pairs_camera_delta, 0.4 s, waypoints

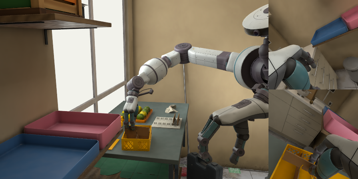R -15 205 1375, 0 99 12, -36 12 -93, 0, tips 21 48 153, 34 66 155, 8 68 154. L 227 172 659, -18 97 15, 97 15 21, 59, tips 21 -18 154, 34 -97 155, 9 -98 155. Base. Camera 574, -2 -98 -19

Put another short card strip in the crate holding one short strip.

R: position x=-2 y=+14 z=-3 rotation rx=-0.2 ry=-9.8 rz=-1.8 thumb thumb_x=+1 thumb_y=+8 thumb_z=-2 index index_x=-1 index_y=-5 index_z=-2 middle middle_x=+0 middle_y=-3 middle_z=-1 | L: position x=+0 y=+0 z=+0 grip=+1 thumb thumb_x=+0 thumb_y=+0 thumb_z=+0 index index_x=+0 index_y=-1 index_z=+0 | base forward=+0 left=+0 turn_left=+0.0
